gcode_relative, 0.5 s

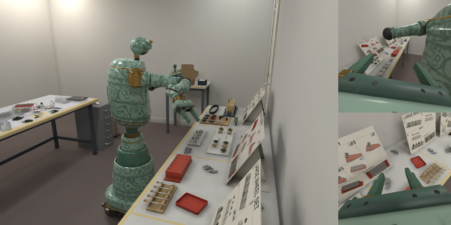R 348 -675 1074, 39 -74 -55, -83 -54 13, 56. L 361 107 1157, -10 -99 -7, -96 11 -25, 110. Base. Camera 109 -1854 1469, 10 95 -28, 99 -10 -1

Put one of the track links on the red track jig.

T1 G91 G1 X59.5 Y-20.6 Z-109.1 A8.3 B-0.6 C-3.5 S55.8
